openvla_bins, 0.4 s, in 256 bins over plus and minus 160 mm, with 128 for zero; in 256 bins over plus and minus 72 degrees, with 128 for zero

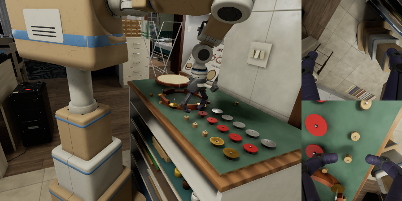R 177 44 756, -3 91 40, -81 21 -54, 46, tips 0 -31 130, 0 31 131. L -466 -443 1103, -3 92 40, 88 21 -42, 126, tips 0 75 146, 0 -74 147. Base. Camera 1290, 3 -92 -40

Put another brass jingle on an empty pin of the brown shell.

158 162 57 128 119 124 93 128 128 128 128 128 128 128 128 128 128 128 128 255 128 128 128 128 128 128 128 128 128
